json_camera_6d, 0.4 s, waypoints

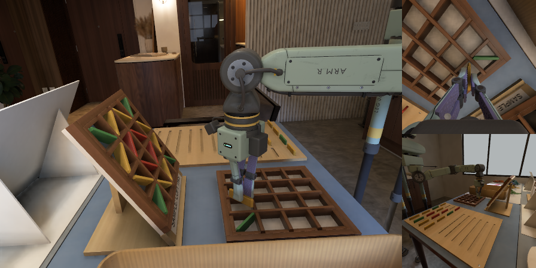R 83 118 497, 5 92 38, -69 31 -66, 6. Base. Camera 354, -5 -92 -38
{"arm": {"position": [0.083, 0.118, 0.497], "rotation": [0.725, 0.227, -0.650, -0.687, 0.312, -0.657], "gripper": 0.006}, "base": [0.000, 0.000, 0.000]}

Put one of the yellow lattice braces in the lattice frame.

{"arm": {"position": [0.084, 0.129, 0.501], "rotation": [0.724, 0.228, -0.650, -0.687, 0.312, -0.656], "gripper": 0.000}, "base": [0.000, 0.000, 0.000]}
